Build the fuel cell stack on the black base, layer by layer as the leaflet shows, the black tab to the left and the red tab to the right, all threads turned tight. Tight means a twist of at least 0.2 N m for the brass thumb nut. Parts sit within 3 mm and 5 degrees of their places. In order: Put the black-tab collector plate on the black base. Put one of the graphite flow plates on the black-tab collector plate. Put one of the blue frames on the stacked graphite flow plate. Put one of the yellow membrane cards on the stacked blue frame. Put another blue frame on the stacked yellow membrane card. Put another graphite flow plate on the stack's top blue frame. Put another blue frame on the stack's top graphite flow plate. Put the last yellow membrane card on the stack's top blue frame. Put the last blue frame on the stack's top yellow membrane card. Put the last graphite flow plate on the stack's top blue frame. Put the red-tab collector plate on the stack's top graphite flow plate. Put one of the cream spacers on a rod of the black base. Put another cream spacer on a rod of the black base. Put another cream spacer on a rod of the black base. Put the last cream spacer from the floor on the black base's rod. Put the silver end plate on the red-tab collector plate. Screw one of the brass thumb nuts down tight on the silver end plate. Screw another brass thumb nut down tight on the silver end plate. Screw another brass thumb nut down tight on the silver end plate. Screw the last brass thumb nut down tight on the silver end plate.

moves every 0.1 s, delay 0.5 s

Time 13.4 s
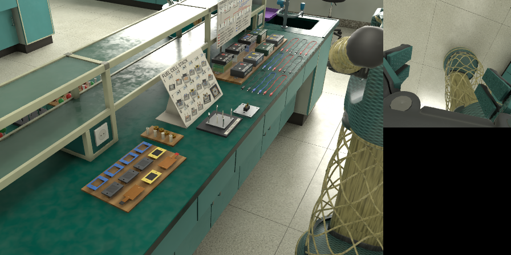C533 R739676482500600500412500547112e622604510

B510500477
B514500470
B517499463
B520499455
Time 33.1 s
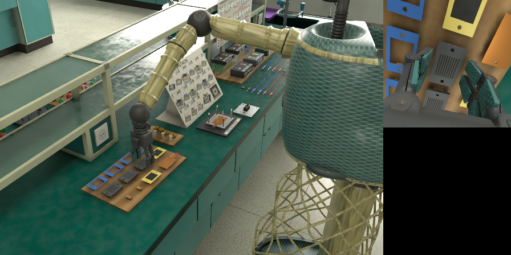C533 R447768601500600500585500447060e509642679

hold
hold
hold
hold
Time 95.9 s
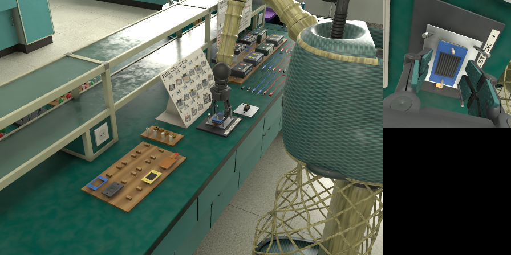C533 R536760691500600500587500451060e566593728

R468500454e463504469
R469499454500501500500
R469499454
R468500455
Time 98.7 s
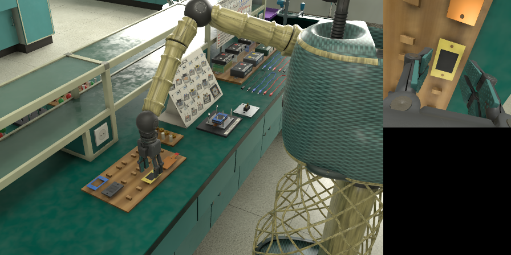C533 R458764579501600500585500447060e507621648

hold
R500499501
hold
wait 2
R500507500
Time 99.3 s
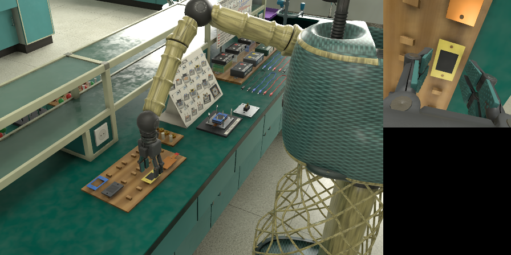C533 R458764579500600500585500447060e507620648

R500513500
R500514500e497508495
R500511500e498506495
R500507500e499504498
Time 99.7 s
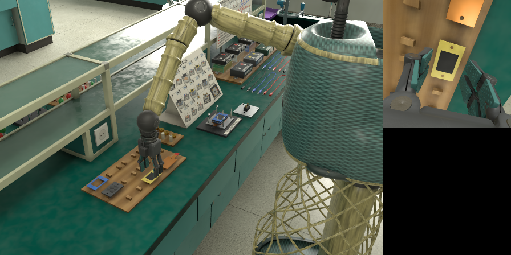C533 R458764579500600500585500447060e507620649

R500504500
R500501500
hold
R501500500500499500485
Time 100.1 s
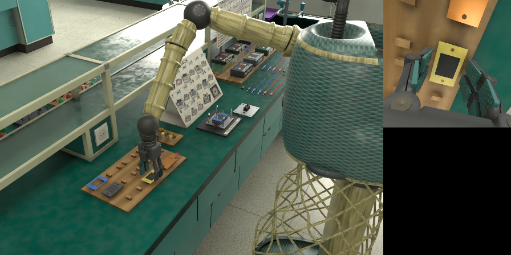C533 R458769580500600500585500447060e506623647

hold
R500500500500500500500
hold
hold
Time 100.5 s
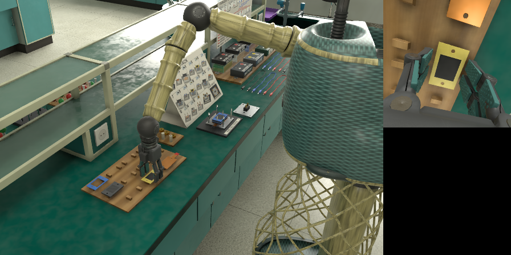C533 R458770580500600500585500447060e506624647

hold
R500487500
R501473501
R506462507
R512458515e515465520
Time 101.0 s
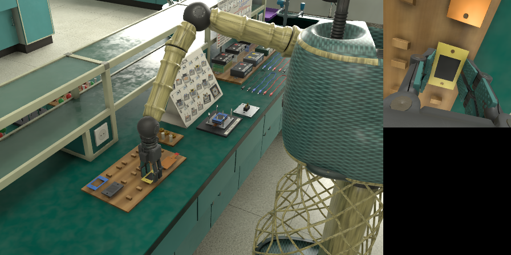C533 R458770580500600500585500447049e506624647

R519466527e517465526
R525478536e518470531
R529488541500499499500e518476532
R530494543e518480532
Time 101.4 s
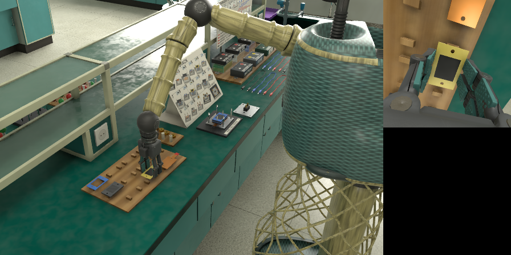C533 R458763580500600500585500447049e507620648

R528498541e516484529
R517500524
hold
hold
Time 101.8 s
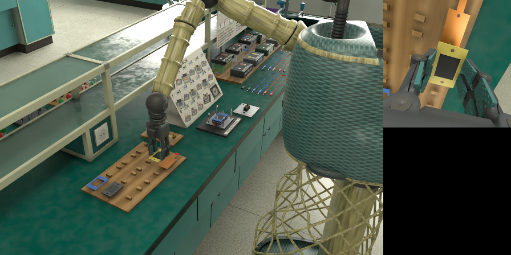C533 R468749593499600500585501447044e514605659

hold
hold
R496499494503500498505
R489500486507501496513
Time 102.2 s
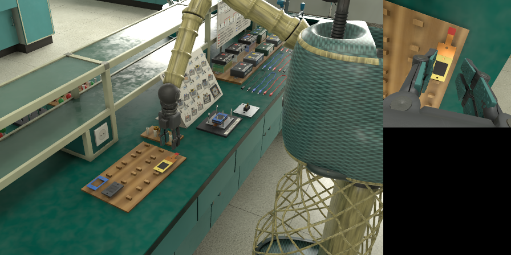C533 R477748607499600500585500448045e521598670

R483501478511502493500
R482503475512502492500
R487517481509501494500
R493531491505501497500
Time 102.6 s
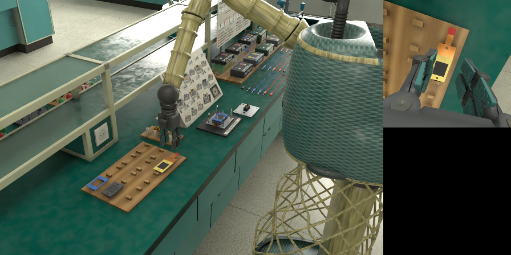C533 R477749606500600501585500448045e521598670

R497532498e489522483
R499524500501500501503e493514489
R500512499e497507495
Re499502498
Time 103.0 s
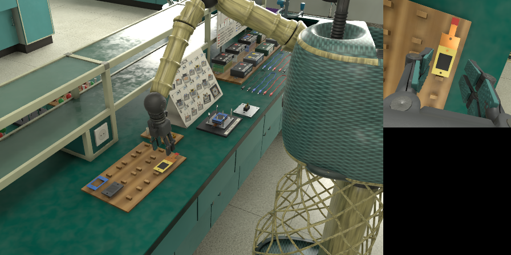C533 R470750597511598516584500446058e514604657

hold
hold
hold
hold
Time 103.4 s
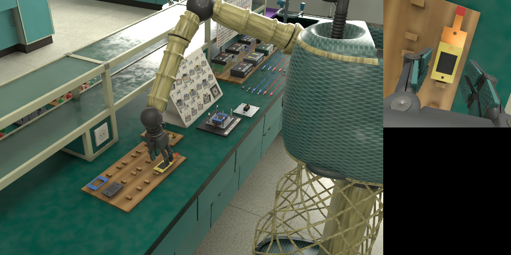C533 R468762596512597519584500445061e509614649

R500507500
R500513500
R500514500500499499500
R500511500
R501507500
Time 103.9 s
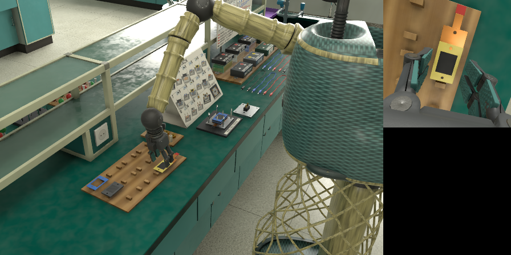C533 R468762596512597519584501445061e509615648

R500503500
hold
hold
R500500500500500501484
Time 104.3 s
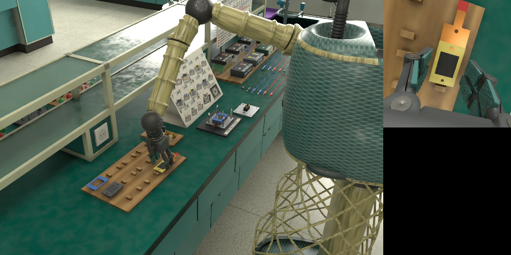C533 R468767596512597519584500446061e508618648

hold
hold
hold
hold
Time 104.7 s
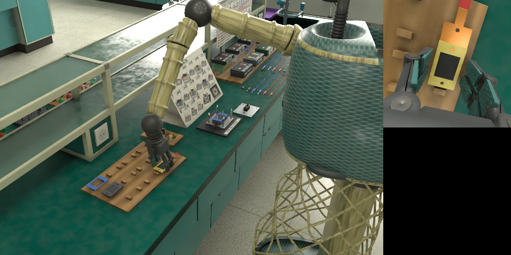C533 R468769596513597519584500446061e507620648

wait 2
R500487500
R501473501e508479506
R507462508e513469512
R514459517500500499500e517465520
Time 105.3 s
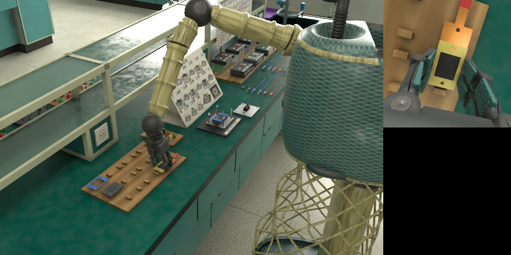C533 R468769596512597519584500446049e507620647

R521467528e519466528
R527479538500500499500e519472531
R530490543500499499500e518477531
R531496543
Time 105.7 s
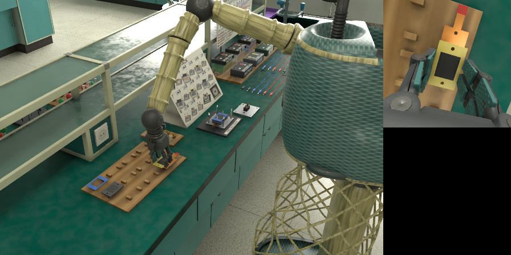C533 R469761597511597519584501446049e509615649

R531499543
R531499543501499499500
R531500543e518486526
R531500544e519486524
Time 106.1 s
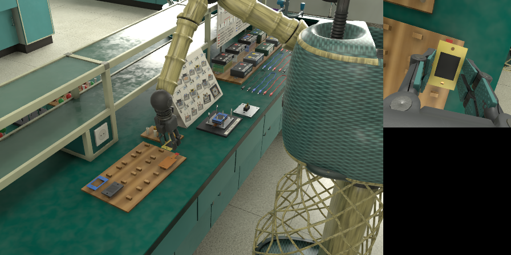C533 R479749610511598519584500446049e517600659

R531500543500499500500e520486525
R531500543
R531500543
R531500543501499499500
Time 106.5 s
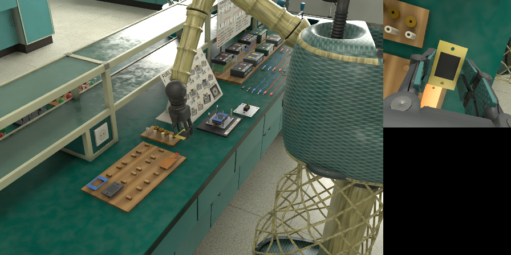C533 R492748630512597519585500448049e525593673

R531500543
R531500543e523491523
R531500543e524491522
R531500543501499499500e525492524
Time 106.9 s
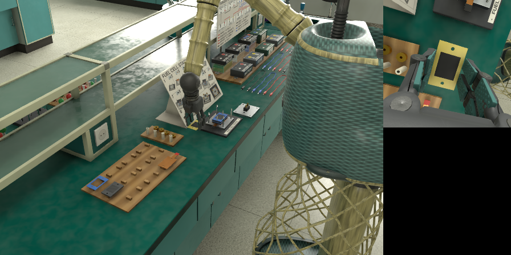C533 R506748649511598518586500449049e534587685

R531501542e525494524
R529503540501499500500e522497522
R521508530e512502515
R512512517e500507508
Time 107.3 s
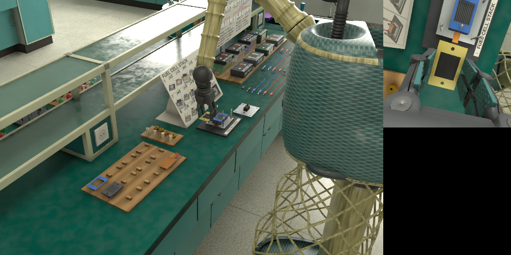C533 R520748668511598519586500450049e544583697

R505509507e496506502
Re497502499
hold
hold
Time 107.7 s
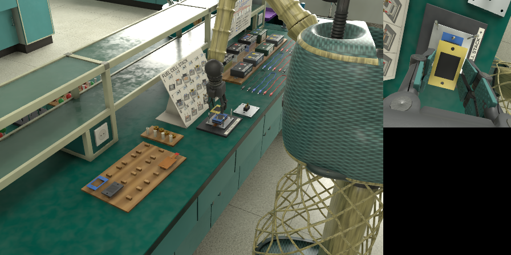C533 R533749686511598519587500451049e556581708

hold
hold
R499500499
hold
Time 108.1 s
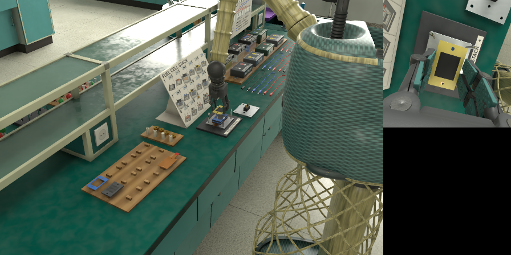C533 R535752689512597520587500451049e555583710

R499499499
hold
hold
hold
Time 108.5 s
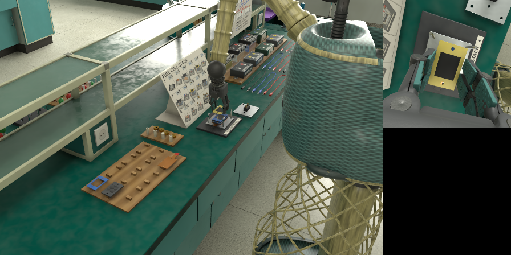C533 R535752689511597520587500451049e555583710

R501505500
R501509501500499500500
R500510501
R500510500
R500510499
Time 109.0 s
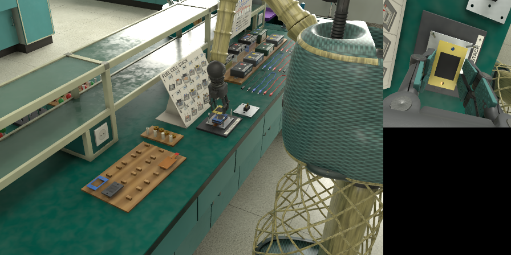C533 R535752689511597520587500451049e555583710

R500509499
R500511500
R500513500
R500508499
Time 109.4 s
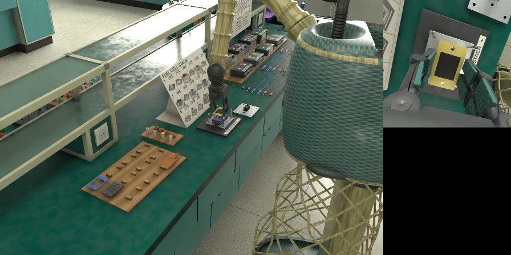C533 R535755690511597520587500452049e553586710

R500503499500500500511
hold
hold
hold
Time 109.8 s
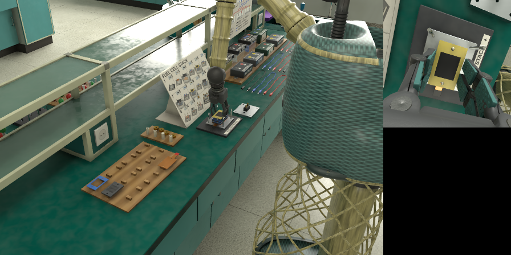C533 R535760690511597520587500452049e550590711

hold
hold
hold
hold
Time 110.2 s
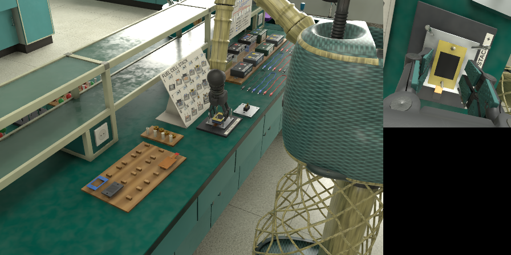C533 R535763689511597520587499452061e548592711

R501499500
hold
hold
hold
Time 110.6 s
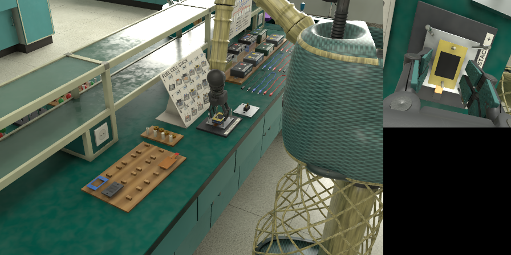C533 R535763689511597520587499452060e548592711

R500487499
R499473498
R494464493
R486464486499500500500
R473477476
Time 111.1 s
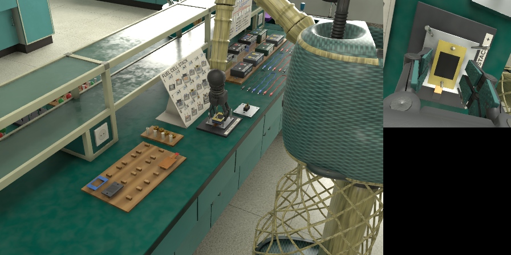C533 R535762690511597520587500452060e548592711

R464492468498500500500
R459499463498500501500
R459500463498501501500
R460500462498501501500
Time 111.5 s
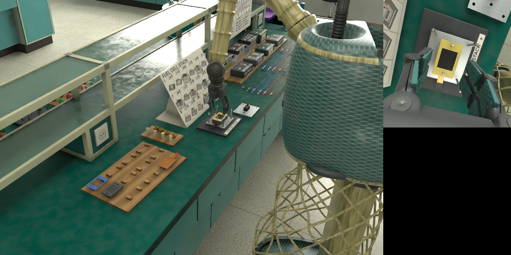C533 R533750688511597519587500451060e554583709

R460500463498500502500
R459500463498500502500e478511481
R459500463498501502500e478512481
R460500463497501502500e479514483
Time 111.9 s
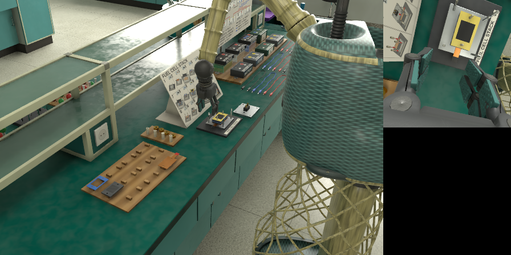C533 R518746674510598517587499451060e551581703

R460500463
R460500463498500501500
R460500463498500502500
R460500464498500502500
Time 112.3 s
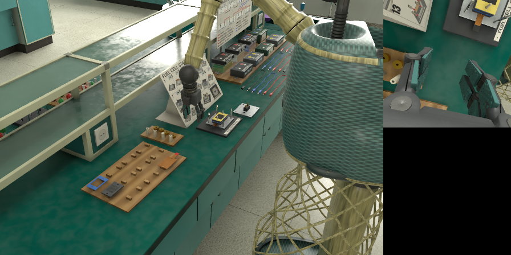C533 R500746657509598515587500450060e541586696

R460500464498501502500e481516479
R460500464498501502500e481516477
R460500464498500502500e482518478
R461500463498500502500e482520478
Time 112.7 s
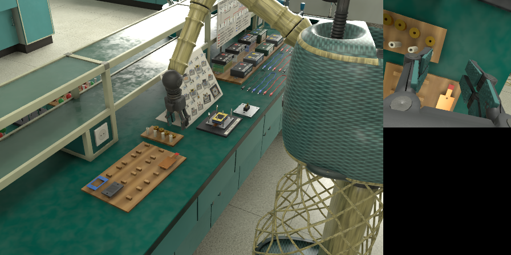C533 R482746641508599512586499450060e531593687

R461500464498500502500e483520476
R460500464497500502500e483521475
R460501464
R460500464498501502500
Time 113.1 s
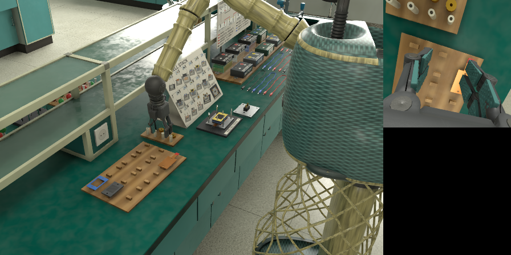C533 R464746625506599510586500449060e522600678

R460500464498501502500
R460500464498500502500
R460501464498500502500e487526466
R460501464498501502500
